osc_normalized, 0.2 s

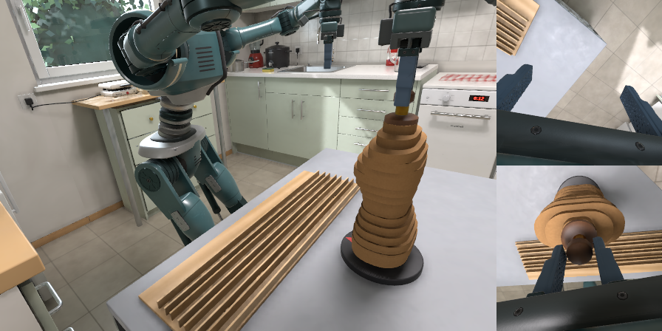R 596 -338 333, 0 0 -100, -26 -97 0, 35. L 463 176 343, 0 0 -100, 0 100 0, 110. Base. Camera 489 -838 433, -29 86 -41, 96 28 -8

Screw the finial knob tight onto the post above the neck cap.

[-0.002, 0.002, 0.000, -0.001, 0.001, 0.319, 0.37, 0.000, 0.000, 0.000, 0.000, 0.000, 0.000, -1.00, 0.000, 0.000, 0.000]
